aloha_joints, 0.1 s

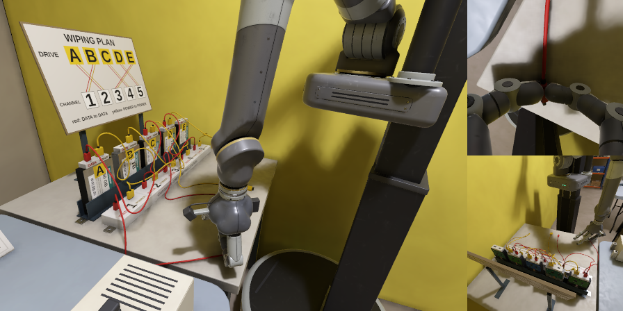R joints -79 63 -5 114 10 6 101, 188 401 17, 5 -4 -100, 79 -61 6, 0, tips 0 -14 157, 30 122 159, 0 10 159, -30 125 157. Torso joints 864. Base. Camera -53 755 454, 52 -76 -39, -80 -59 8
[-1.386, 1.095, -0.088, 1.983, 0.183, 0.108, 1.762, 0.00, 0.000, -0.014, 0.157, 0.030, 0.122, 0.159, 0.000, 0.010, 0.159, -0.030, 0.125, 0.157, 0.864, 0.000, 0.000, 0.000]

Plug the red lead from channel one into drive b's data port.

[-1.376, 1.093, -0.086, 1.990, 0.182, 0.101, 1.757, 0.02, 0.000, -0.014, 0.158, 0.030, 0.125, 0.157, 0.000, 0.012, 0.160, -0.030, 0.125, 0.156, 0.864, 0.000, 0.000, 0.000]
